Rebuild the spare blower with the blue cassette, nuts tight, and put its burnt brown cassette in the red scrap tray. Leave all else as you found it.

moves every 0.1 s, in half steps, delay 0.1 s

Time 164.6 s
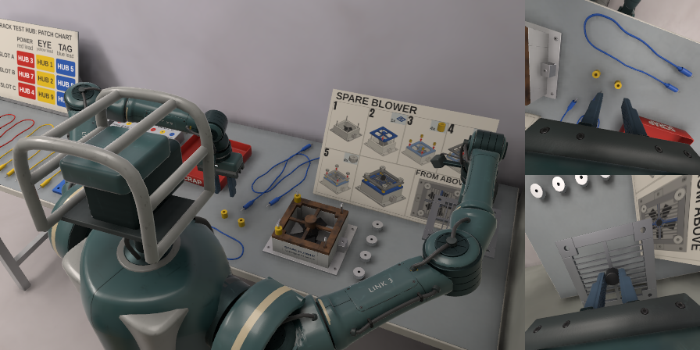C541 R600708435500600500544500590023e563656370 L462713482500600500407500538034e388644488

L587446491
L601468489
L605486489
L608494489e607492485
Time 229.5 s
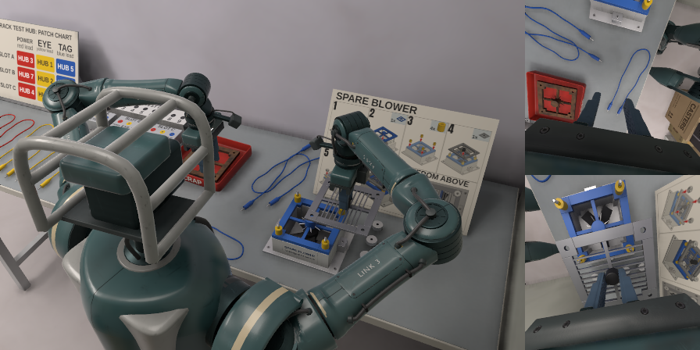C541 R530702453500600500544500590023e555647384 L449690483500600500456500410042e372644483

R412496521 L470488524
R427504518e468490538 L487494509
R451512511
R479516505
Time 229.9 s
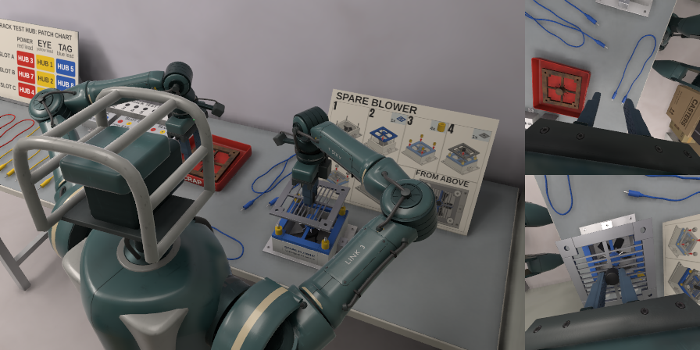C541 R512703457500600500544500590023e548645392 L443688487500600500456500410042e369645482

R496516501
hold
hold
hold
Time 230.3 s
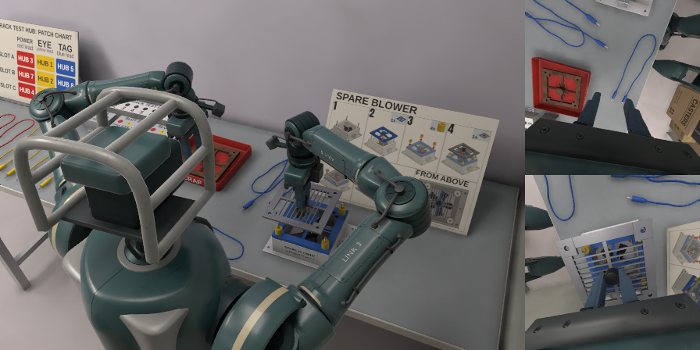C541 R510705457500600500544500590023e548646392 L443688487500600500456500410042e369645482

R516510501
R528522502
R524528500
R513526498
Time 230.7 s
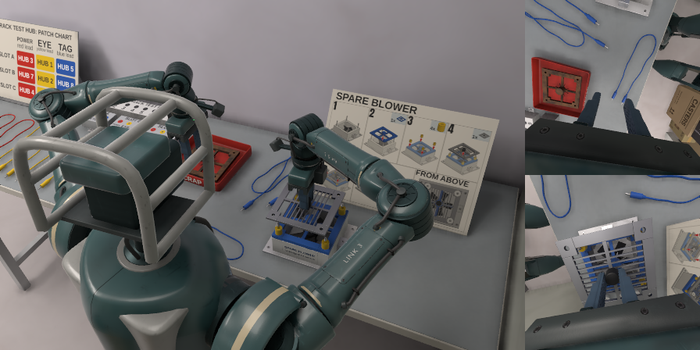C541 R514708457499600500544500590023e550649391 L443688487500600500456500410042e369645482

R504520499
R500514500
R498514501
R500514500
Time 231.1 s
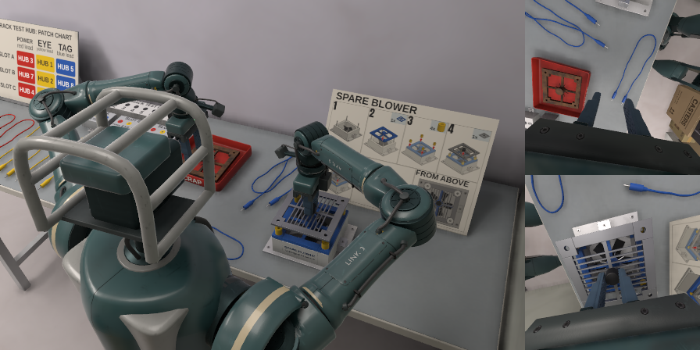C541 R515713457500600500544500590023e550650391 L443688487500600500456500410042e369645482

R500518500
R500522500
R500516500
R500504500
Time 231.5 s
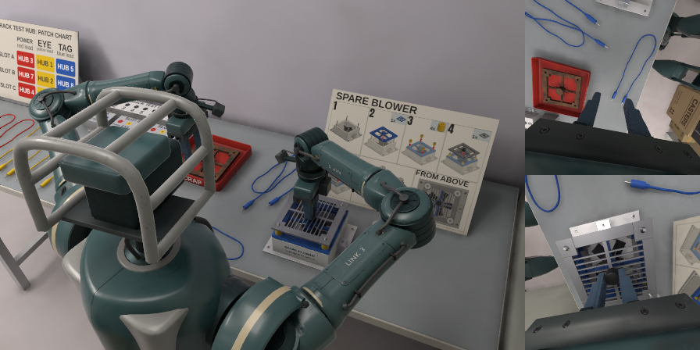C541 R515717457500600500544500590023e550653392 L443688487500600500456500410042e369645482

hold
hold
R500500500500500500518
hold
hold
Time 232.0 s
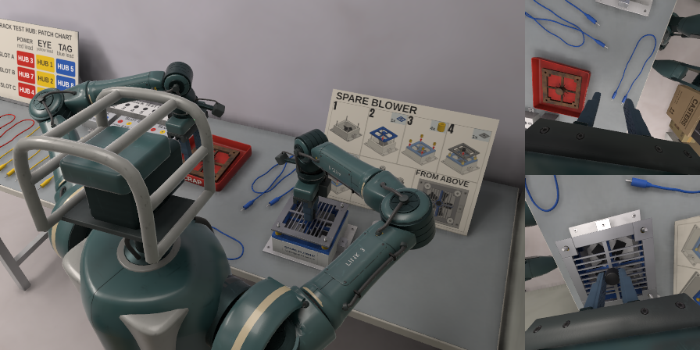C541 R515717457500600500544500590033e550653392 L443688487500600500456500410042e369645482

hold
hold
hold
R500488500500498500500
R500466500500496500500
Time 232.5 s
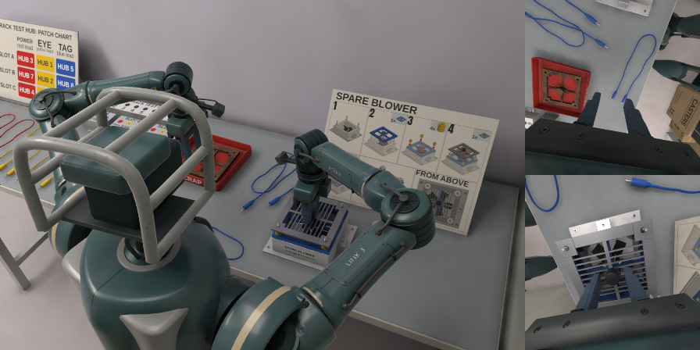C541 R515717457500600500544500590041e550652392 L443688487500600500456500410042e369645482

R513450493500476500500
R533448481502442499500
R557466466502424499500
R577492457499422498500
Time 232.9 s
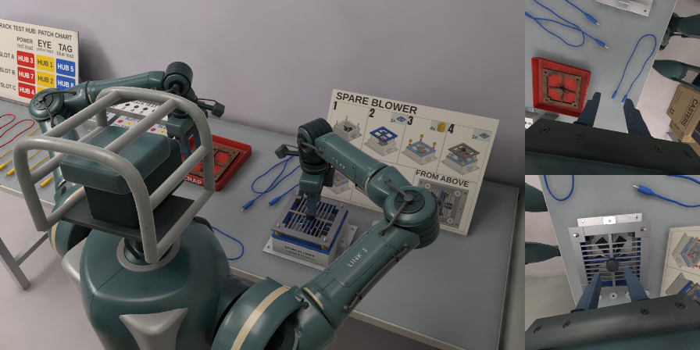C541 R520707455500600501515499599041e554650385 L443688487500600500456500410042e369645482

R587510453499430498500e539512435
R590516450500440500500e537512432
R582528453500458500500
R570550460500480500500
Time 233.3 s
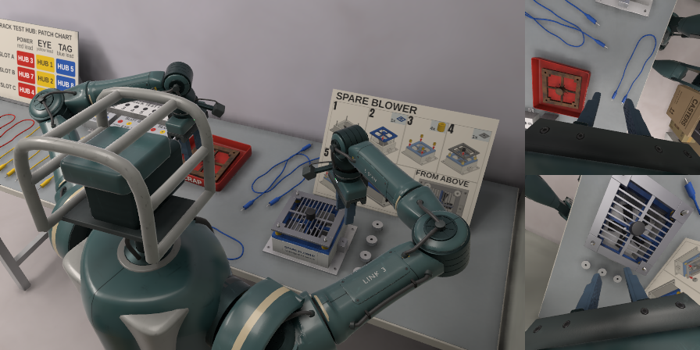C541 R539709444500600500467500594041e563653371 L443688487500600500456500410042e369645482

R547568473
R522580489
R504570499
R498548501
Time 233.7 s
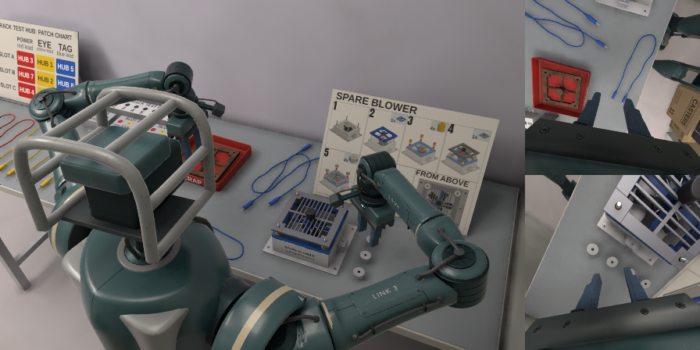C541 R547725439499600500462500593041e565661367 L443688487500600500456500410042e369645482

R500526500
hold
R500502500
hold
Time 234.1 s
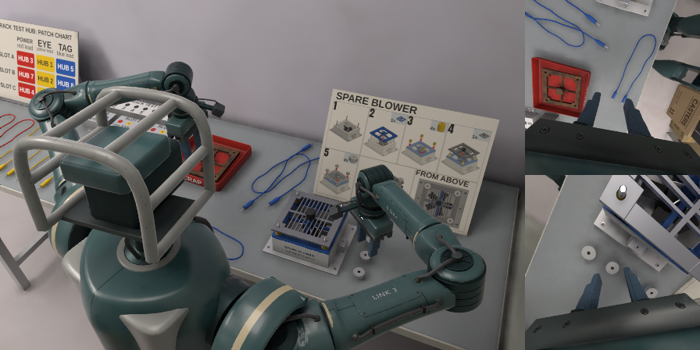C541 R547730439500600500462500593041e565663367 L443688487500600500456500410042e369645482

hold
R498516501
R498534501
R500538500
R500532500
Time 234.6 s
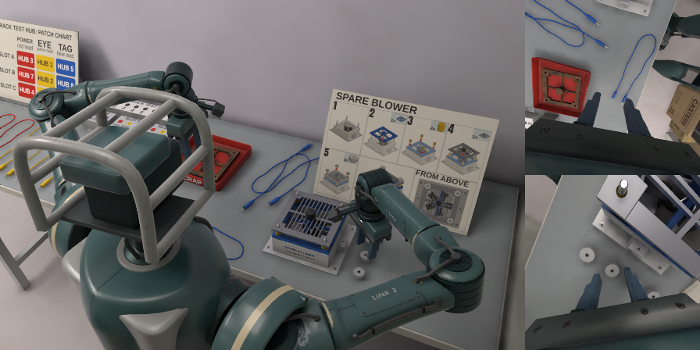C541 R547734439500600500462500593041e565665368 L443688487500600500456500410042e369645482

R499526498
R499522498
R500514500
hold
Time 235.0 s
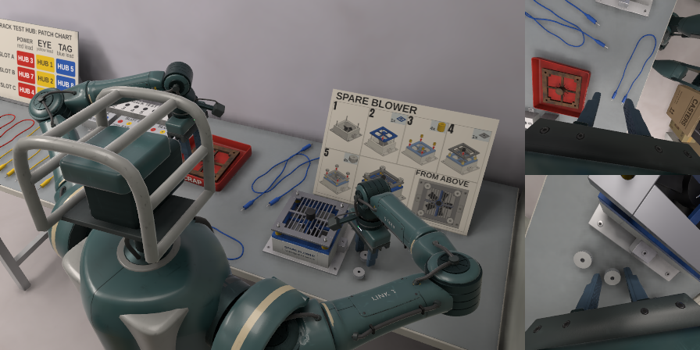C541 R547740439500600500462500593041e565668368 L443688487500600500456500410042e369645482

hold
R500498500500500500475
hold
hold
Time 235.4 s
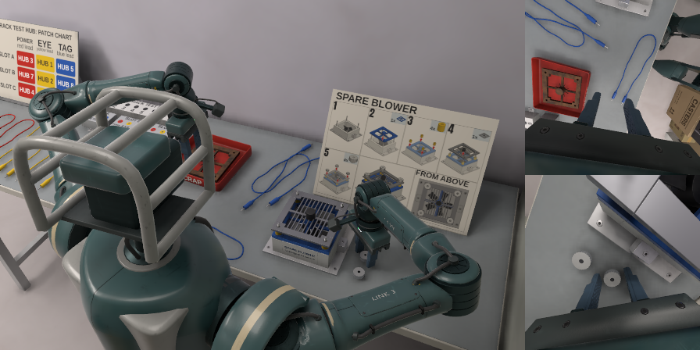C541 R547740439500600500462500593033e565667368 L443688487500600500456500410042e369645482

hold
hold
hold
R500474500500486500500
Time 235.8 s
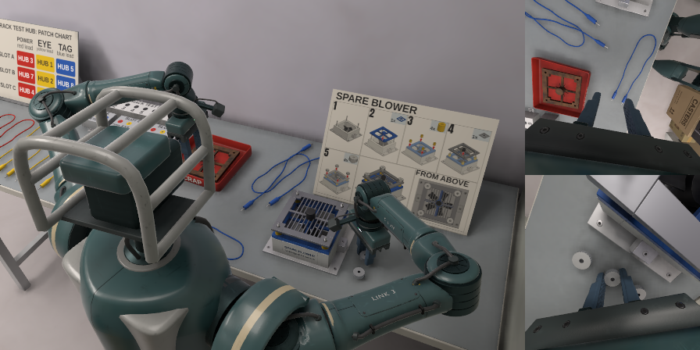C541 R547740439500600500462500593026e565667368 L443688487500600500456500410042e369645482

R497444500500470500500e501470494
R489420498500446497500e499458496 L500500500
R478408496500424497500e498458497
R460408496500414500500e494458505
